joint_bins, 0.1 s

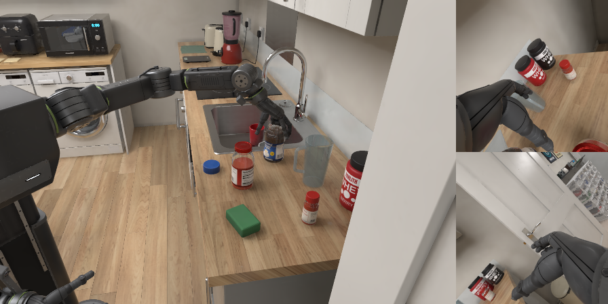R joints 33 50 -75 128 131 39 4, 445 -16 141, 31 95 0, 95 -31 0, 78, tips 13 -6 105, 17 84 106, 3 84 105, -11 85 102, -23 83 88. L joints 126 92 -116 77 83 -61 5, 460 643 206, 1 1 -100, -94 -33 -1, 81, tips 13 10 104, 20 -89 104, 5 -88 106, -8 -34 55, -18 -32 50. Torso joints 792. Camera 875 -180 680, -50 70 -51, 81 58 0

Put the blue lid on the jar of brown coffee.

128 128 128 128 128 128 128 247 128 128 128 128 128 128 128 128 128 128 128 128 128 128 128 128 143 137 139 122 121 126 255 128 128 128 128 128 128 128 128 128 128 128 128 128 128 128 128
